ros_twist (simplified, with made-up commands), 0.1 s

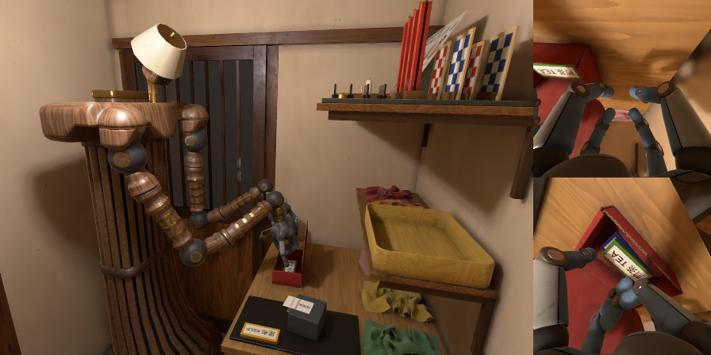R 616 120 916, 26 1 -97, -4 100 0, 142, tips 0 -71 179, -25 0 114, 0 91 178, 11 0 159. L 587 318 938, 54 -7 -84, -62 64 -45, 45, tips 0 32 179, 33 0 179, 0 -32 179, -32 0 179. Base. Camera 815 -1073 1624, -25 93 -26, 97 26 2

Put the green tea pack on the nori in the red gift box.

right_twist: {linear: {x: 0.000, y: 0.000, z: 0.000}, angular: {x: 0.00, y: 0.00, z: 0.00}}
right_gripper: {position: 0.142}
right_thumb: {thumb_x: 0.000, thumb_y: 0.000, thumb_z: 0.000}
right_index: {index_x: 0.000, index_y: 0.000, index_z: 0.000}
right_middle: {middle_x: 0.000, middle_y: 0.010, middle_z: 0.006}
right_ring: {ring_x: 0.000, ring_y: 0.000, ring_z: 0.000}
left_twist: {linear: {x: 0.000, y: 0.000, z: 0.000}, angular: {x: 0.00, y: 0.00, z: 0.00}}
left_gripper: {position: 0.046}
left_thumb: {thumb_x: 0.000, thumb_y: 0.000, thumb_z: 0.000}
left_index: {index_x: 0.000, index_y: 0.000, index_z: 0.000}
left_middle: {middle_x: 0.000, middle_y: 0.000, middle_z: 0.000}
left_ring: {ring_x: 0.000, ring_y: 0.000, ring_z: 0.000}
cmd_vel: {linear: {x: 0.000, y: 0.000}, angular: {z: 0.00}}
